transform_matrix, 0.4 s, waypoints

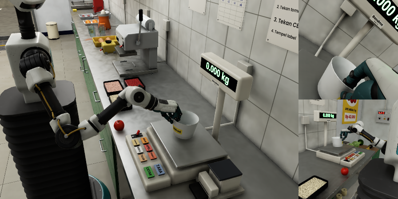R 551 -434 192, 34 -4 -94, 93 -15 34, 0, tips 15 37 124, 24 51 126, 6 54 125, -10 43 58, -21 41 53. Camera 154 -1272 819, 28 82 -49, 95 -32 0
matrix: 0.155 0.928 0.338 0.551 0.988 -0.149 -0.044 -0.434 0.009 0.341 -0.940 0.192; gripper: 0.000; thumb: 0.015 0.037 0.124; index: 0.024 0.051 0.126; middle: 0.006 0.054 0.125; ring: -0.010 0.043 0.058; little: -0.021 0.041 0.053

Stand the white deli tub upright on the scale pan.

matrix: 0.176 0.923 0.342 0.550 0.984 -0.166 -0.056 -0.441 0.005 0.346 -0.938 0.172; thumb: 0.016 0.043 0.123; index: 0.023 0.048 0.124; middle: 0.006 0.051 0.124; little: -0.021 0.041 0.052
